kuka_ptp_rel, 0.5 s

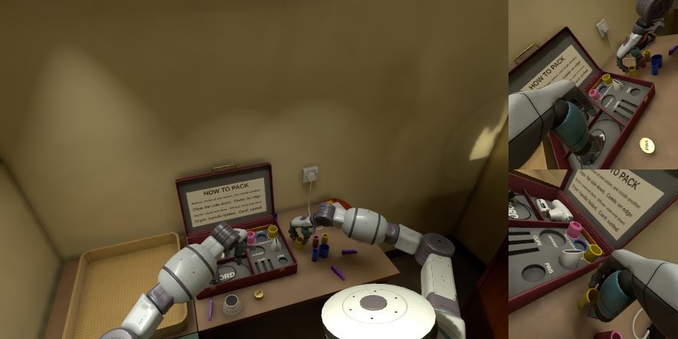R joints 116 45 -79 99 69 -61 25, 840 -121 70, -1 0 -100, 86 52 -1, 32, tips 22 31 154, 30 83 154, 6 83 155. L joints 138 63 -87 120 80 -68 35, 702 208 226, 0 0 -100, -91 41 0, 47, tips 21 -24 154, 30 -91 155, 6 -92 154. Torso joints 275. Base. Camera -149 355 1249, 80 -21 -57, -27 -96 -3

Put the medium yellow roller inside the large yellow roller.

R: GRIP(15.9)
R: SET_thumb({thumb_x 0.7, thumb_y 6.6, thumb_z -1.0})
R: SET_index({index_x 0.1, index_y -1.8, index_z -0.7})
R: SET_middle({middle_x -0.1, middle_y -1.1, middle_z -0.4})
